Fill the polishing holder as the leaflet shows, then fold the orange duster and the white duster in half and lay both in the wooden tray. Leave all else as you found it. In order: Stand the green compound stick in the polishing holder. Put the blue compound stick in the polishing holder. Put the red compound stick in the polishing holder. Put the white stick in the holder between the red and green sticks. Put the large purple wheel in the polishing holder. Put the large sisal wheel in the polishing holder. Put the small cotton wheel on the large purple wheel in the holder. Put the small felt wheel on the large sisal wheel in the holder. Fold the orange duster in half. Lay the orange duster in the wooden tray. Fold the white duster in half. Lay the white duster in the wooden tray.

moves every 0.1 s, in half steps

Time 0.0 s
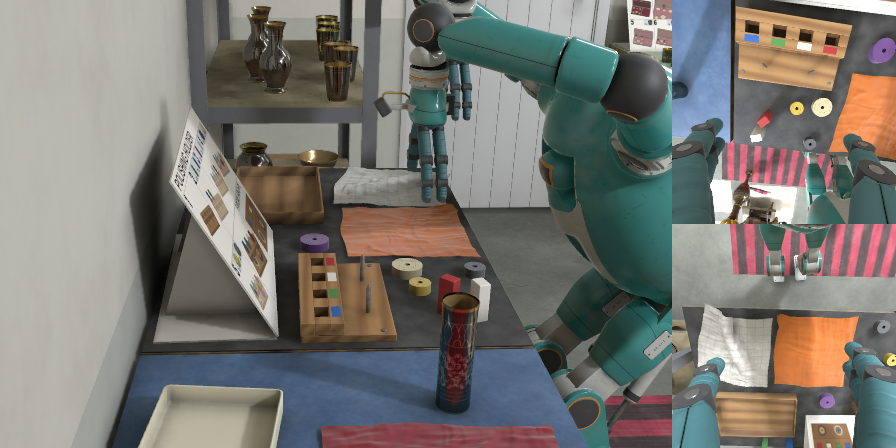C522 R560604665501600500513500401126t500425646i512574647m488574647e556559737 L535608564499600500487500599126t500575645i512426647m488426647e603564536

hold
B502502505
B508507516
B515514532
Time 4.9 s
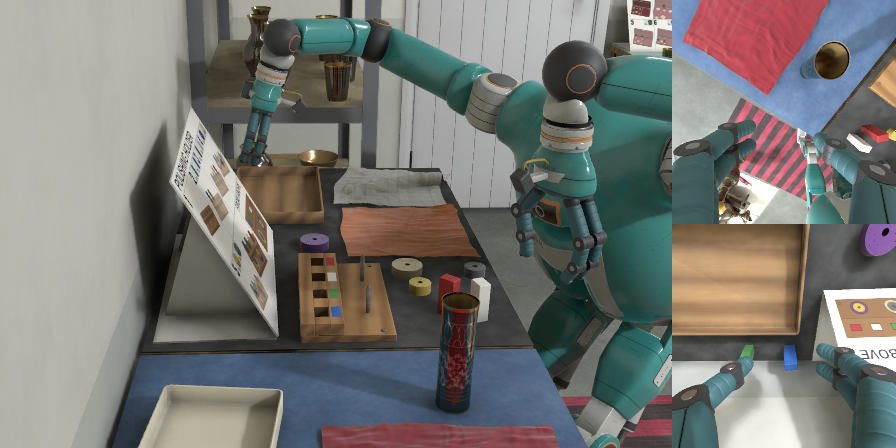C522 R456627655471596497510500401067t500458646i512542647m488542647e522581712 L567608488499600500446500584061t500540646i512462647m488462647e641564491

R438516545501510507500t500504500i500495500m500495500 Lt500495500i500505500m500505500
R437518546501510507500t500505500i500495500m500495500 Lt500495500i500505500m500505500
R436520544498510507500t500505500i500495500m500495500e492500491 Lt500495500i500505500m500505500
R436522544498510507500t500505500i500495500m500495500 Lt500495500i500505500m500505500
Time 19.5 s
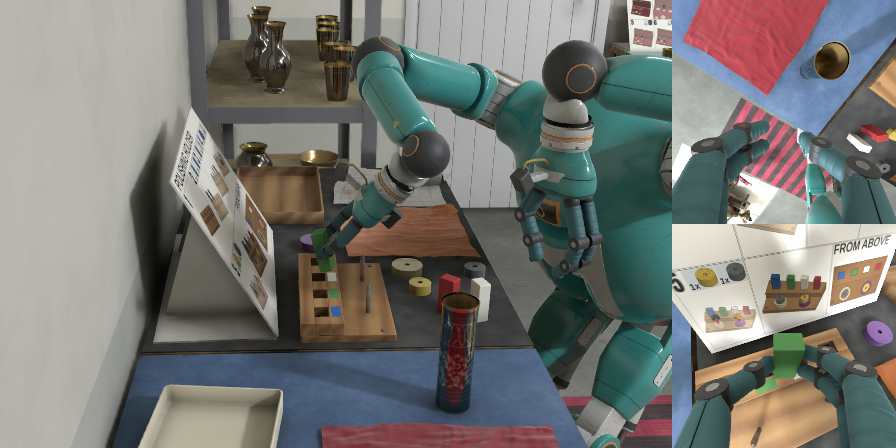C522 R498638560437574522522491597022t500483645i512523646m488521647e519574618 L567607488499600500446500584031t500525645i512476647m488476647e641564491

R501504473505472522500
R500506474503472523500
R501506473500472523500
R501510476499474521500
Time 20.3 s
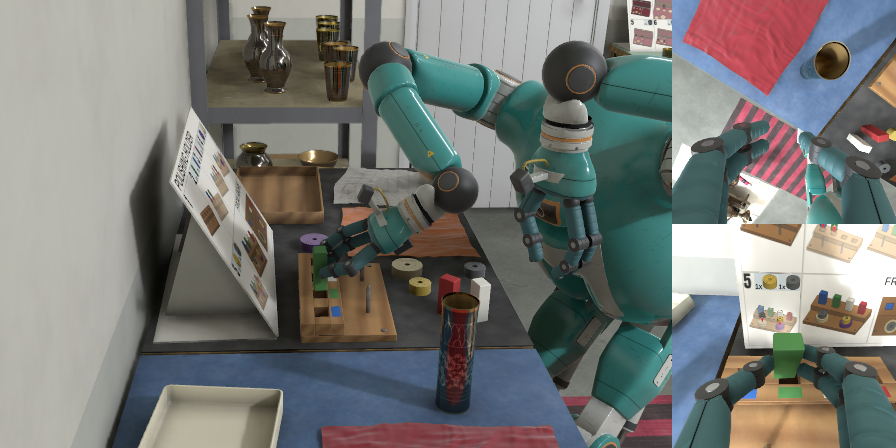C522 R498642551417556500494491599022t500483645i512523646m488521647e522576613 L567608488499600500446500584031t500525645i512476647m488476647e641564491

hold
R502508509500506500500
R501516514501510502500
R500514510501508502500
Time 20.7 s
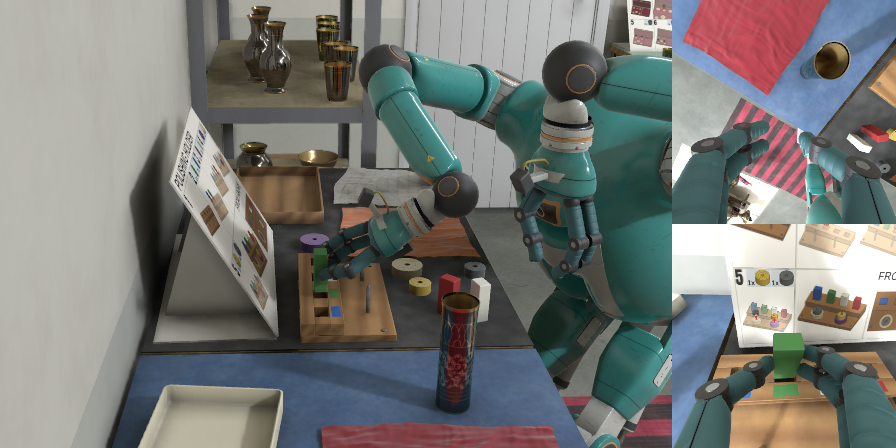C522 R498644553417555504498491600022t500483645i512523646m488521647e522577612 L567608488499600500446500584031t500525645i512476647m488476647e641564491

hold
R501500502
hold
R500500500
R500502500
R500504500
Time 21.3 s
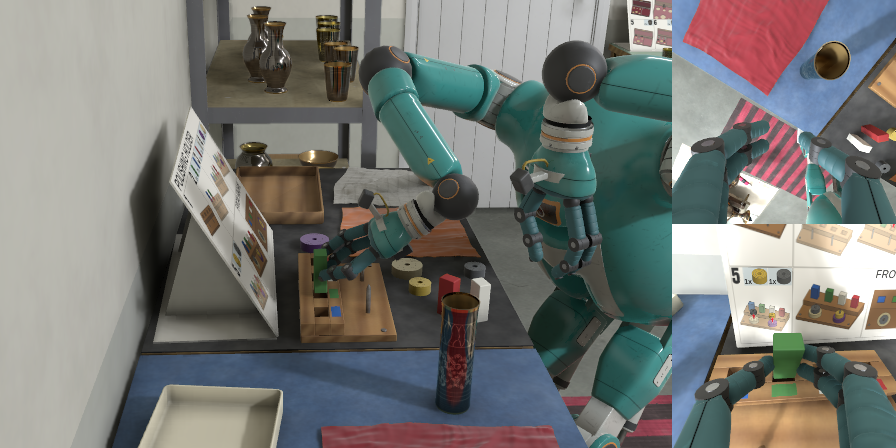C522 R498644553417555504499491600022t500483645i512523646m488521647e522577612 L567608488499600500446500584031t500525645i512476647m488476647e641564491

R500508500
R500514500
R500520500
R500522500
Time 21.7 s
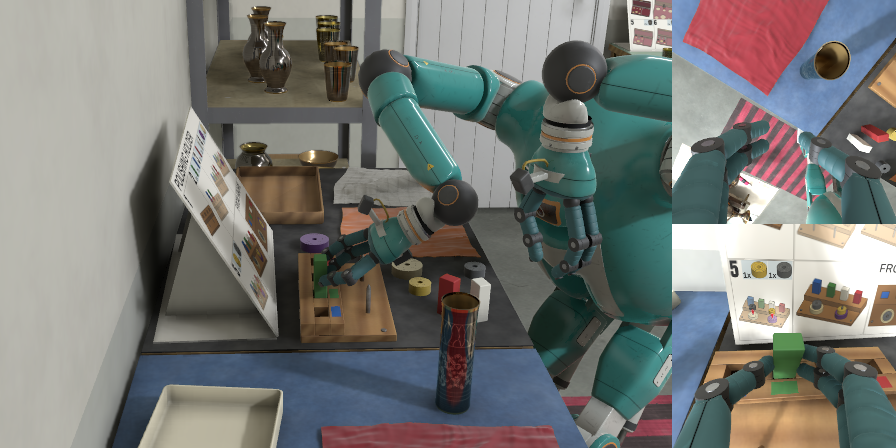C522 R498647553417555504499491600022t500483645i512523646m488521647e522579611 L567608488499600500446500584031t500525645i512476647m488476647e641564491

R500522500t500526487i500479492m500477491
R500518500t500529485i500476491m500474490
R500512500t500531483i500474490m500472488
R500508500
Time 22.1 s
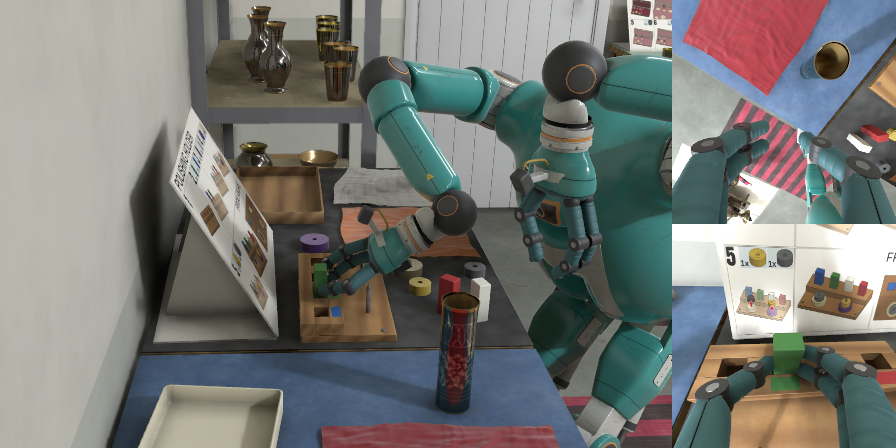C522 R498650553417555504499491600022t500483645i512523646m488521647e522581611 L567608488499600500446500584031t500525645i512476647m488476647e641564491

hold
R500508500500498497500
hold
hold
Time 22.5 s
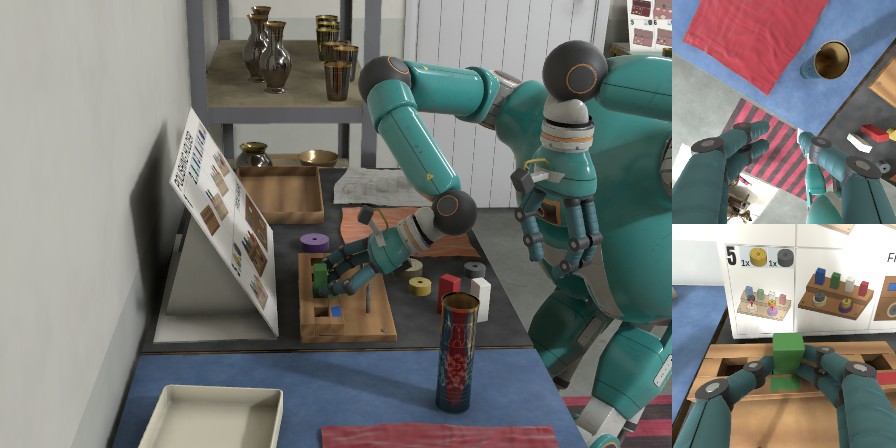C522 R498650553417555504499490600022t500483645i512523646m488521647e522581611 L567608488499600500446500584031t500525645i512476647m488476647e641564491

R500508500499500498500t500517493i500486496m500485495
Rt500501500i500499500m500499500
Rt500499500i500501500m500501500
Rt500498500i500503500m500503500
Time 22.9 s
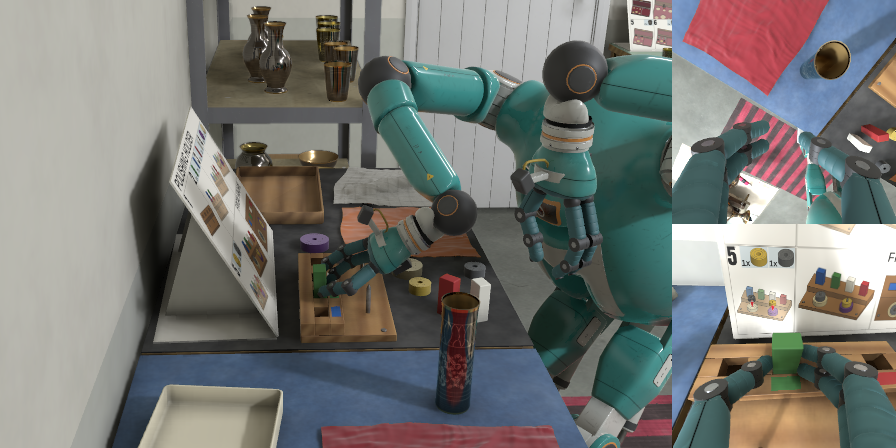C522 R498650553417555504499491600026t500480646i512524647m488522647e522581611 L567608488499600500446500584031t500525645i512476647m488476647e641564491

Rt500497499i500504500m500504500
Rt500493499i500506500m500507500
Rt500491500i500503500m500507501
Rt500494500i500499500m500508501
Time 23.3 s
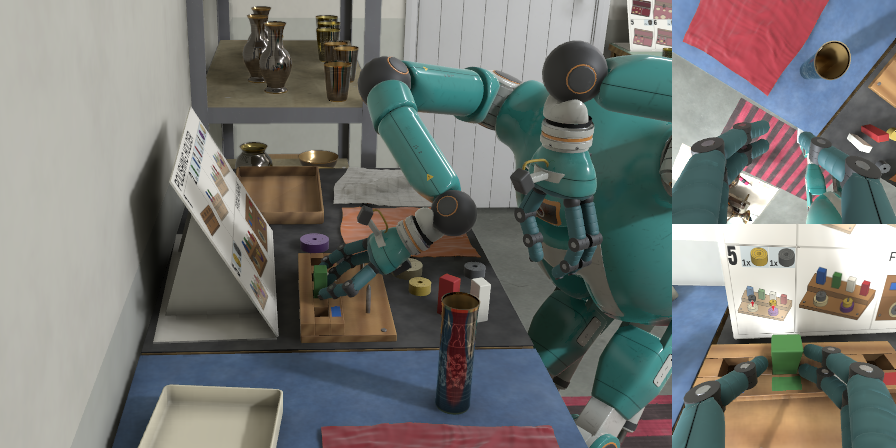C522 R498651553417555504498491600036t500473645i512529647m488524646e522582611 L567608488499600500446500584031t500525645i512476647m488476647e641564491

Ri500498500m500508501
Rm500509501
R501500504
R501486504t500500501m500508502
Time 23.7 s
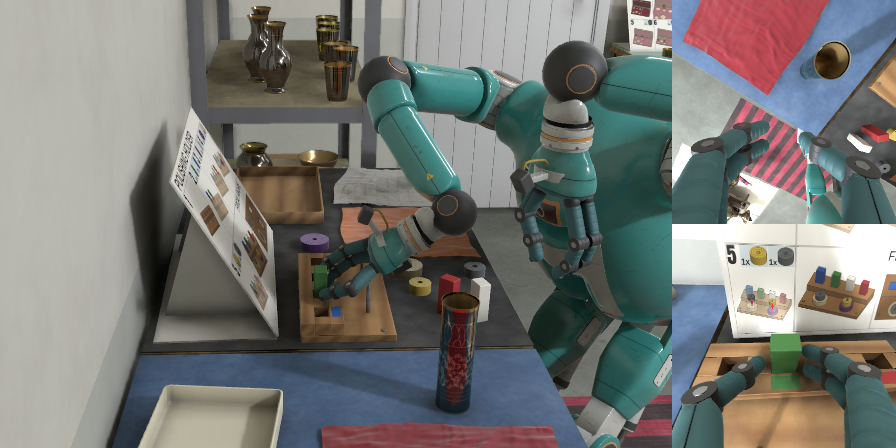C522 R498651553417556504498491600040t500471645i512527647m488530646e522581611 L567608488499600500446500584031t500525645i512476647m488476647e641564491

R499462508499502498500
R498436517499504496500m500498500
R497428538500510490500m500495499
R495432563499516486500e484446559
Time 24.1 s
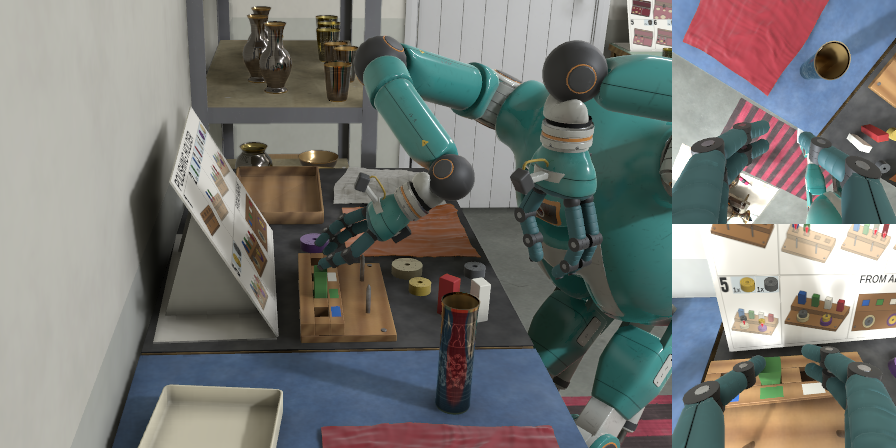C522 R497637560420560508503491600040t500471646i512527647m488530647e520574617 L567608488499600500446500584031t500525645i512476647m488476647e641564491

R494448585496520483500m500497500
R493470593496522480500
R492486599495524478500i500501500
R492496599494524479500
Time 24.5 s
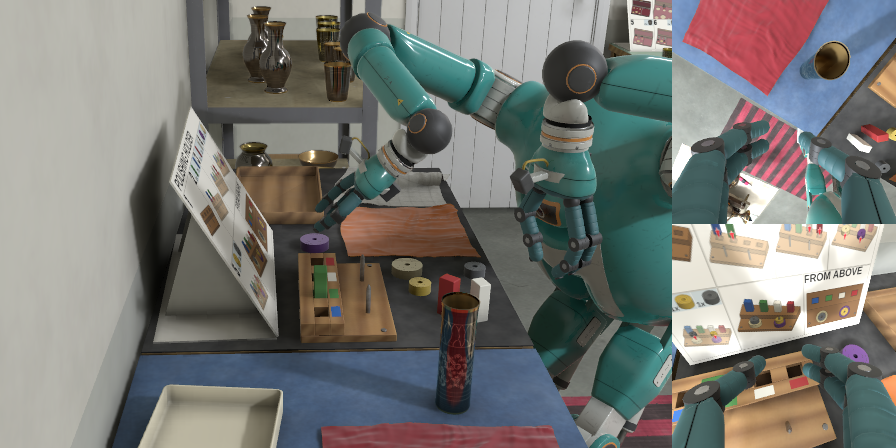C522 R496632580432571517518494598039t500471646i512527647m488528647e514567635 L567608488499600500446500584031t500525645i512476647m488476647e641564491

R491502600491524479500
R491504600491526479500e481496600
R492506602489526480500e488498603
R494506600488524482500e493506609
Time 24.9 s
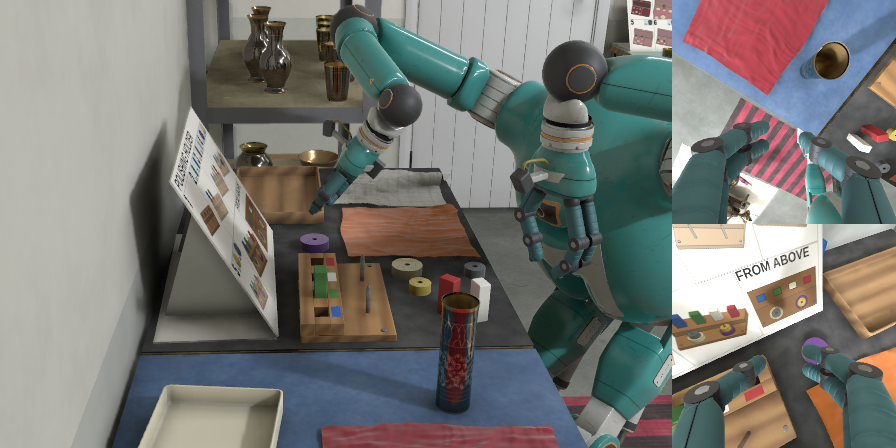C522 R495633602447582522535498594039t500471646i512528647m488528647e509566657 L567607488499600500446500584031t500525645i512476647m488476647e641564491

R492504599488524482500t500499500e499510614
R491504600486526483500e509514616
R488504597485526484500e518518614
R486506594485526484500
